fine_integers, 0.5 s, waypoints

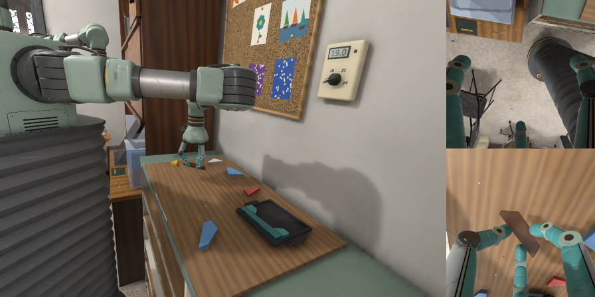R 392 -336 79, 0 0 -100, 57 -82 0, 30, tips 0 -23 147, 21 11 147, -19 11 147. L 417 176 296, 0 0 -100, 0 -100 0, 142, tips 0 82 147, 71 -41 147, -71 -41 147. Base. Camera -256 -720 374, 88 37 -29, 41 -91 8
39212,-33582,7865,29990,9288,-26,2977,0,-2283,14650,2097,1108,14692,-1890,1149,14720,41684,17610,29555,-31413,1,30,14210,0,8201,14657,7110,-4105,14652,-7109,-4105,14653,0,0,0

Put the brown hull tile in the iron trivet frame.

36038,-41024,7999,31064,-4307,-59,1489,0,-2019,14559,1393,760,14403,-1428,1105,14571,41683,17572,29558,-31416,-1,15,14210,0,8202,14656,7110,-4105,14652,-7109,-4105,14653,13,5,5
